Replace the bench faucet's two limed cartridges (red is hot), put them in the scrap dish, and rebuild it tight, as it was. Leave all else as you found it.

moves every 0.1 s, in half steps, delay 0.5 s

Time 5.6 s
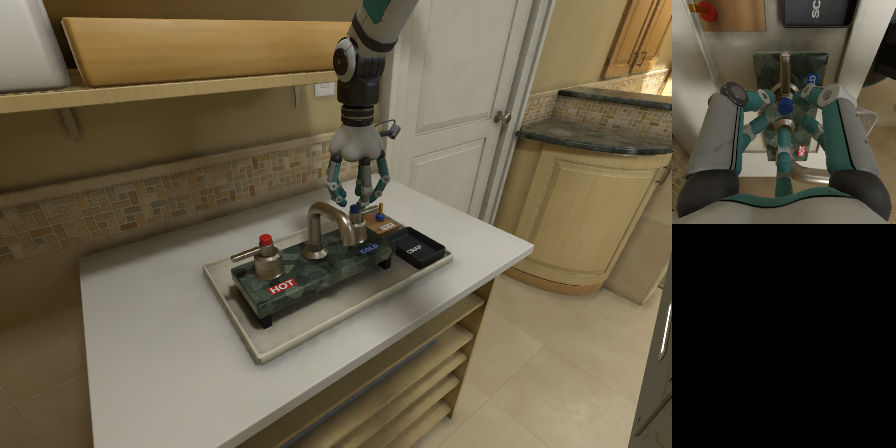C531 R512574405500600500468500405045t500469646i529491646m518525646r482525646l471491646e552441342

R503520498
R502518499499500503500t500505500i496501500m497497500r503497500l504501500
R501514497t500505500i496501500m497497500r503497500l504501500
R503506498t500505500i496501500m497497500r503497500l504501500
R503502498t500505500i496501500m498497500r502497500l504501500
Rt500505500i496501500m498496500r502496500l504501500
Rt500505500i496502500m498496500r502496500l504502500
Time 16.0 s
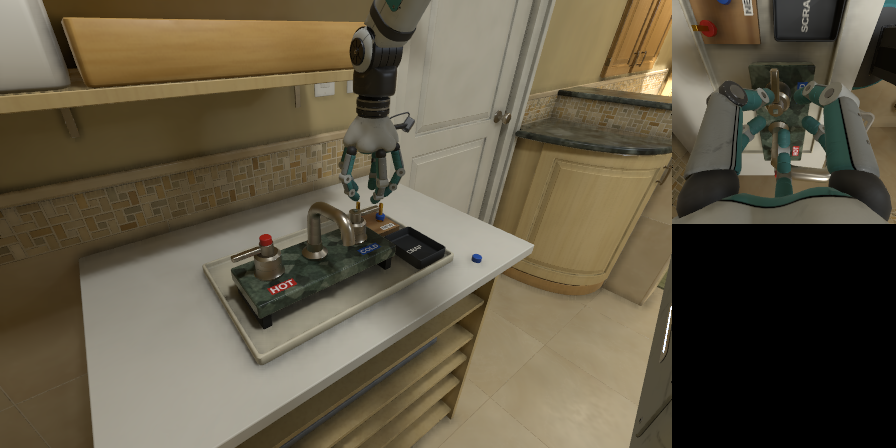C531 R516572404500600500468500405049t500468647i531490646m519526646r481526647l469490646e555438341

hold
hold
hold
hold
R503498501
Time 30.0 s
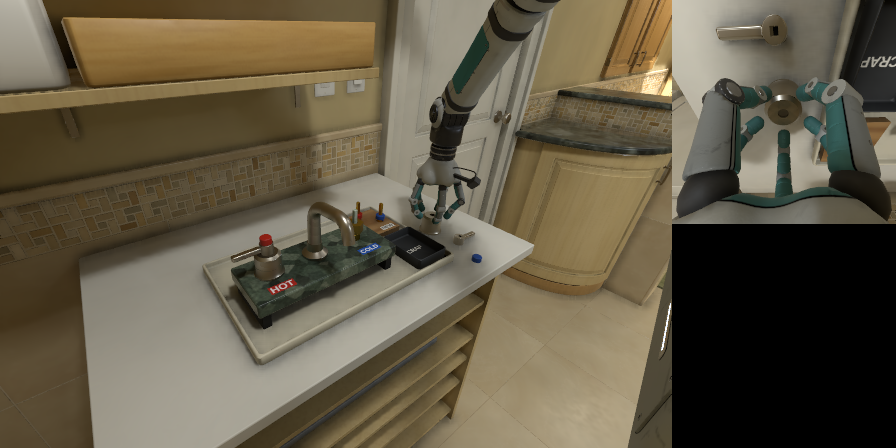C531 R565601442500600501406499535057t500463647i536488647m521529647r479529647l465489646e576468368

R431454447498576501500
R431464443498576501500
R429470441500574500500
R426482439500574500500
R423492439501574502500
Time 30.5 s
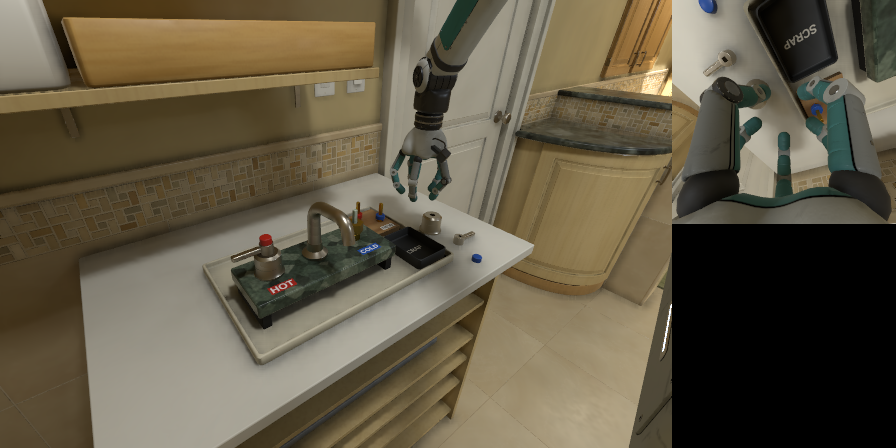C531 R550582432500600501436500577061t500462647i537488647m522531647r477531647l463488647e569451358

R421508440499568503500
R423520443498560501500
R439538456498548501500
R459548472500534500500
R481542486500520500500
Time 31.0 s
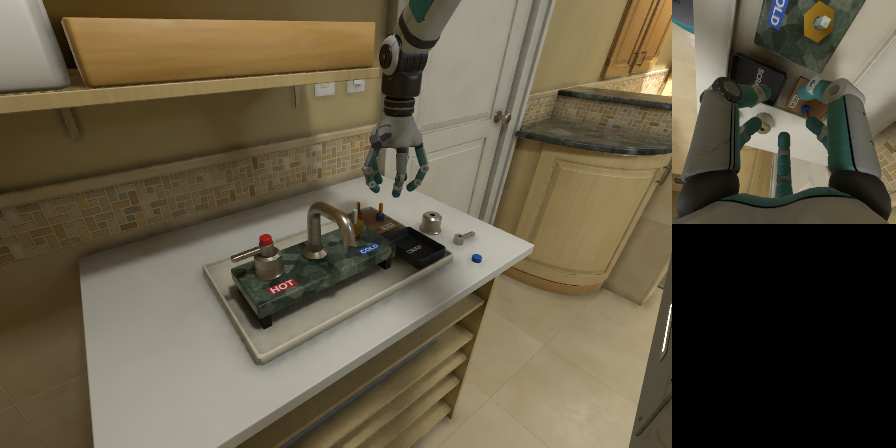C531 R531573417501600501499499600061t500462647i537488647m523531647r478531647l463488647e561442348

R494528494
R502514499501504502500
hold
hold
hold
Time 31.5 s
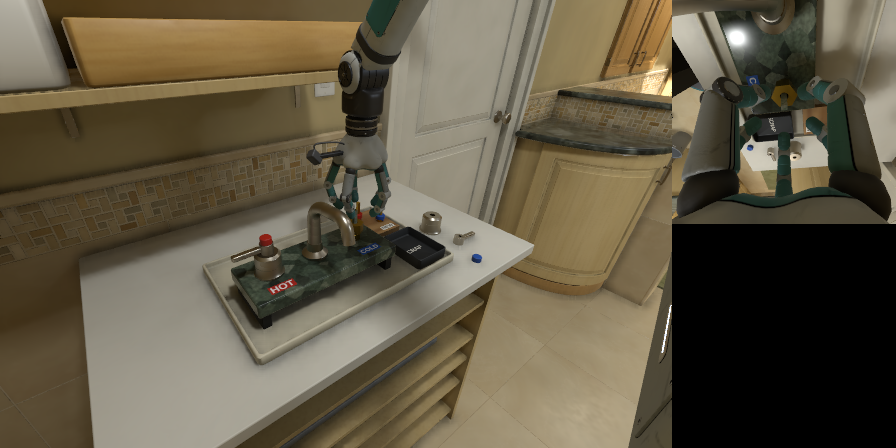C531 R513581405501600500547499588061t500462647i537488647m523531647r478531647l463488647e551444345

hold
R503506501t500504500i496502500m497496500r502497500l503501500
R503514501t500506500i495502500m497495500r503496500l505501500
R502520499i495502500m497495500r503496500
R502520499t500506500i494502500m496495500r503496500l505502500
R502514499498500501500t500506500i494502500m496495500r503496500l505502500
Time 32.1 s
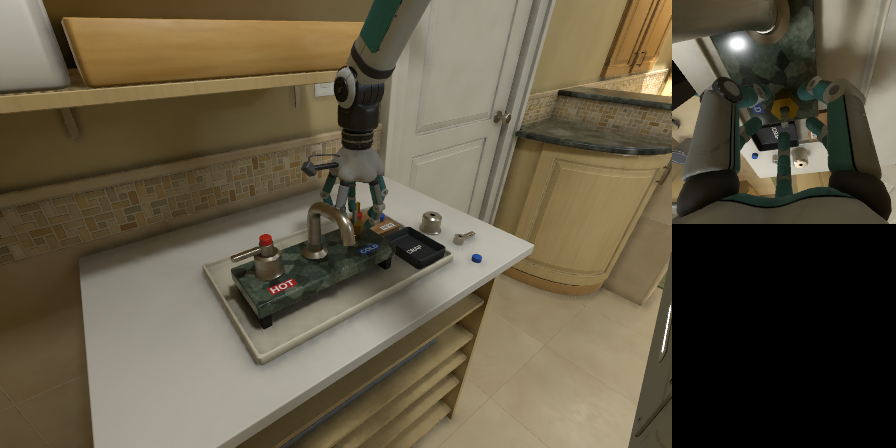C531 R512585404501600500551499586061t500462647i537488647m523531647r478531647l463488647e549447346

R502506499t500506500i494502500m496495500r503496500
R502502499t500506500i494502500m496495500r503496500l505502500
R503500498t500506500i494502500m496495500r503496500l505502500
Rt500501500i494502500m496495500r503495500l505502500
Ri494502499m496495499r503495500l505501500
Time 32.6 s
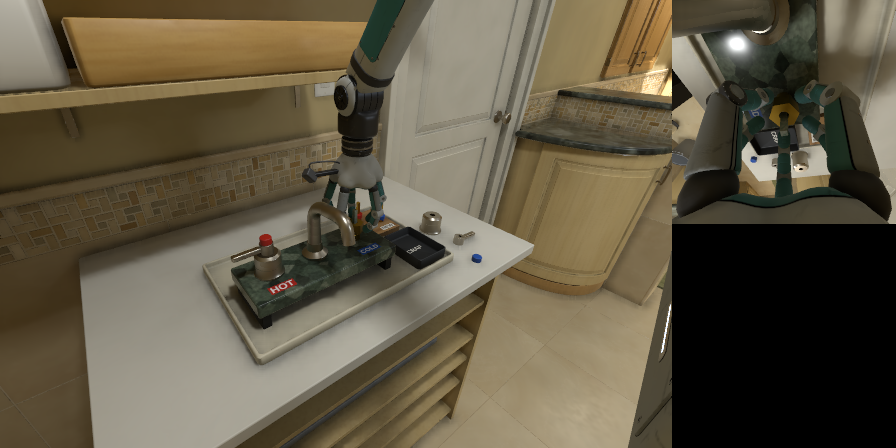C531 R512589404501600500551499586049t500468647i532490647m519526647r480527647l468489647e548449347

Ri499500499m499499499r503495500l505501500
Rt500500499i499500499r504495500l501500500
Rt500510496i487504494m492489494r507491495l511504495
Rt500516492i478508488m486481488r511485489l519506489
Rt500518492i476508487m485480487r512483488l521507488
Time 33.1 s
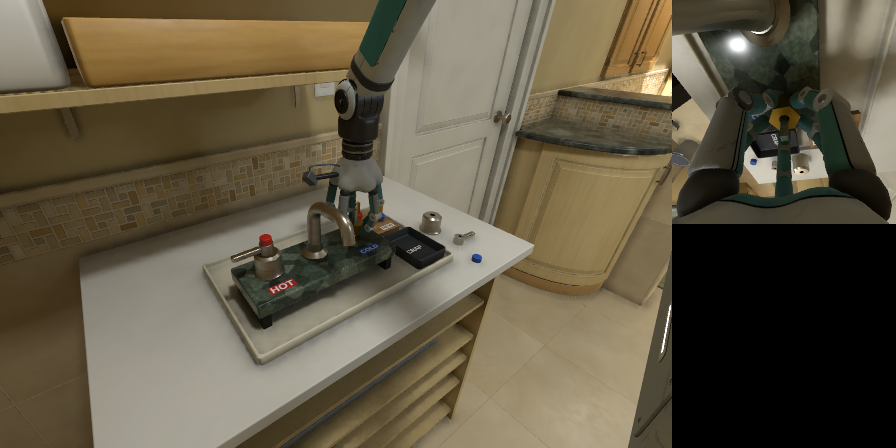C531 R512590404500600500551500586035t500475648i524492647m514520648r485522647l475492647e548450348

Rt500519491i475509485m485479485r513481486l523507486
R503498498500496500500t500521489i472509482m483476482r516478483l527507483
R503498498500480500500t500522488i471510481m483474481r517477482l528507482
R503498498500458500500r517477481
R503498498500430500500
R503498498500406500500
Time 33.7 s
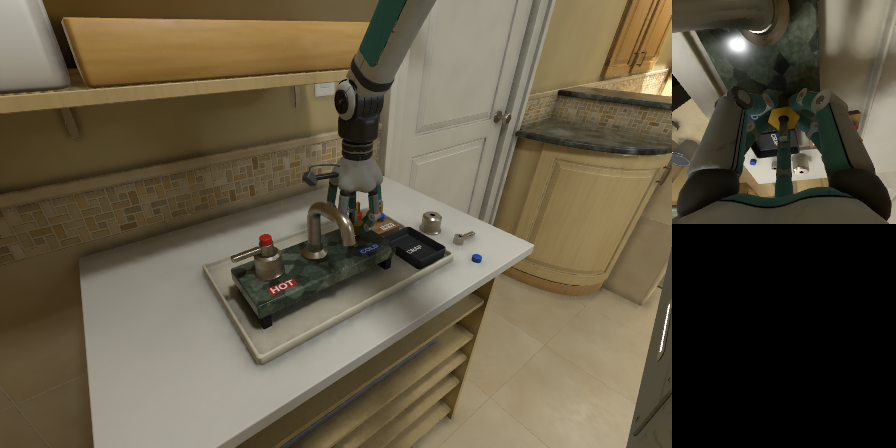C531 R512590404500600500551500586030t500475646i521493647m512518647r487518647l477493646e548450348

R503498498500396500500
R503496498500394500500
R503496498500392500500m483475481l528506482
R503498498500392500500
R503498498500394500500
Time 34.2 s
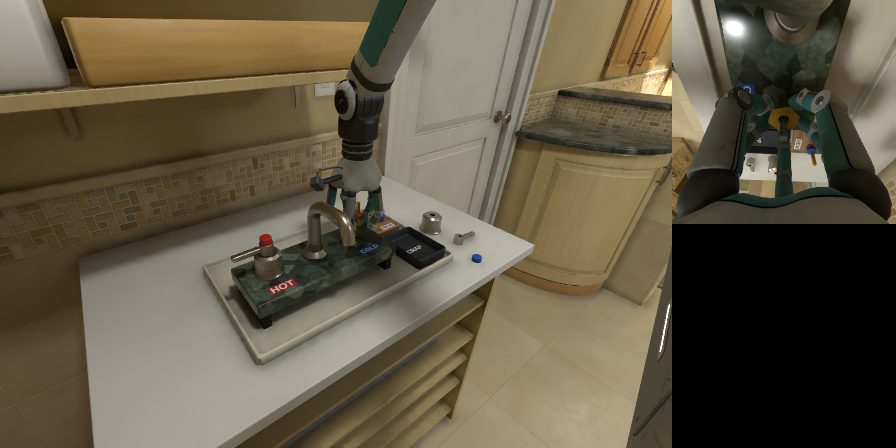C531 R512590404500600500515500599029t500476646i521493646m512517647r487518646l477494646e548450348

R503496498500394500500
R504496499500392500500l529505482
R504498499500392500500
R504498499502392499500
R504496499500392500500
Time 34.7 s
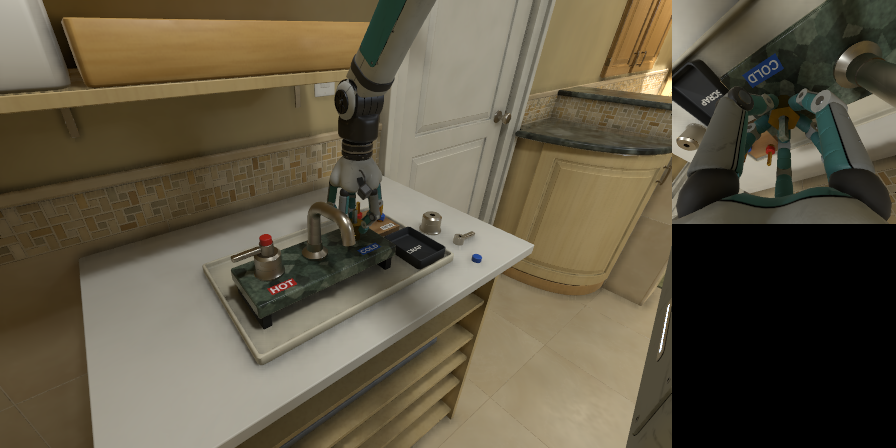C531 R512590404500600500427500569029t500476646i521493646m512518647r487518646l477494646e548450348

R504496499500394500500
R504498499500394500500
R503496501501392502500
R503496501500392500500
R503498501500394500500m484474481l529504482
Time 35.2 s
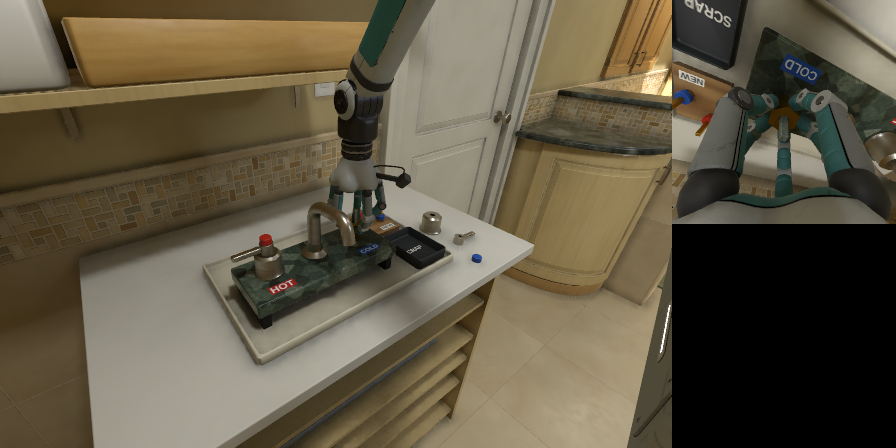C531 R512590404500600500402500479029t500476646i521493646m512518647r487518646l477494646e548450348

R503496501500394500500
R503496501501400502500
R503498501500420500500
R503498501500446500500
R503498501500472500500
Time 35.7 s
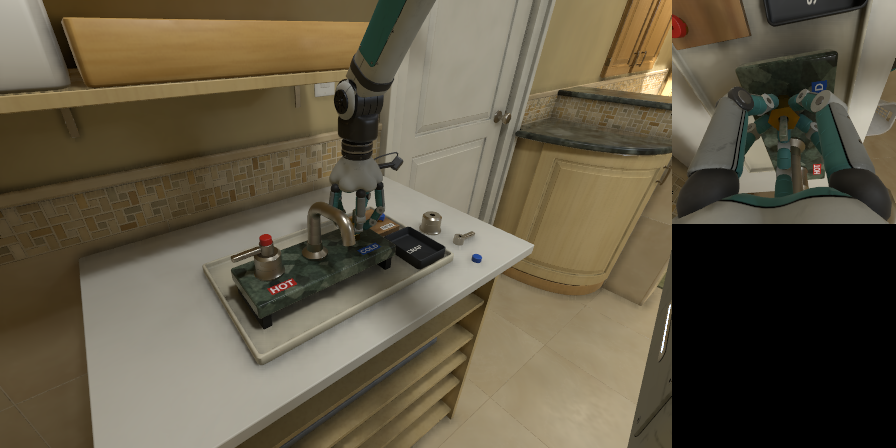C531 R512590404500600500463500407029t500476646i521493646m512518647r487518646l477494646e548450348

Rt500518490i476508485m487478485r515480484l526502485
Rt500520489i473509483m486475483r516478482l528503483
Rt500521488i472509482m485474482r517477481l530504482
Rt500516492i479507488m489481488r513483488l522503488
Rt500505498i494502497m497494497r504495497l507501497
